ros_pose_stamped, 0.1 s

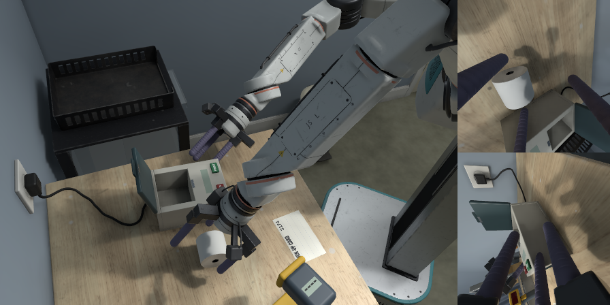R 599 462 954, 32 85 -41, 56 -52 -65, 50. L 487 665 949, 39 31 -87, 67 54 50, 116. Camera 312 997 1694, 24 -60 -76, -91 -42 5
right_pose: {position: {x: 0.5994, y: 0.4618, z: 0.9540}, orientation: {x: -0.822, y: -0.176, z: -0.291, w: 0.458}}
right_gripper: {position: 0.0501}
left_pose: {position: {x: 0.4871, y: 0.6654, z: 0.9486}, orientation: {x: 0.416, y: 0.871, z: 0.234, w: 0.112}}
left_gripper: {position: 0.1160}

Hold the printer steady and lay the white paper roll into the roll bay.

right_pose: {position: {x: 0.5989, y: 0.4614, z: 0.9486}, orientation: {x: -0.825, y: -0.179, z: -0.290, w: 0.451}}
right_gripper: {position: 0.0489}
left_pose: {position: {x: 0.4868, y: 0.6657, z: 0.9482}, orientation: {x: 0.417, y: 0.871, z: 0.234, w: 0.112}}
